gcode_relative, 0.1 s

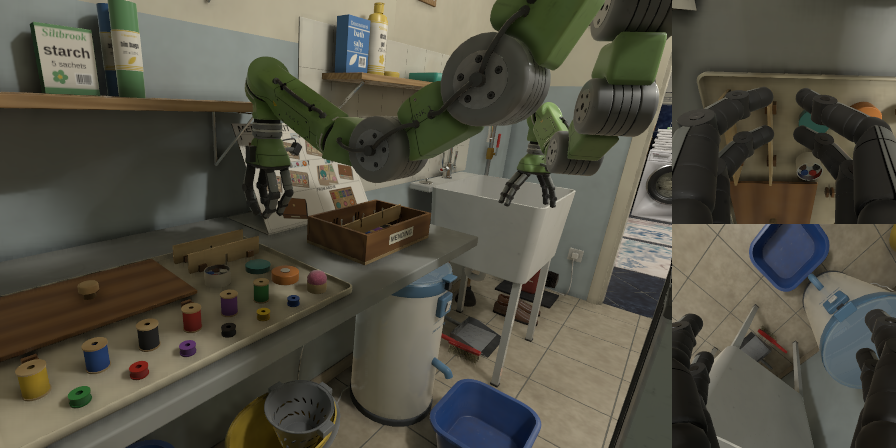R 292 -583 62, 0 0 -100, 68 73 0, 126, tips 18 -74 147, 18 74 147, -18 74 147, -18 -74 147. L 592 203 108, 0 0 -100, -100 0 0, 18, tips 18 17 146, 18 -17 146, -18 -16 146, -18 17 147. Base. Camera -33 688 331, 63 -71 -31, -74 -67 5

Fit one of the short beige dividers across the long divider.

T2 G91 G1 X5.0 Y16.6 Z-9.5 A-0.4 B-0.1 C-0.1 S17.2
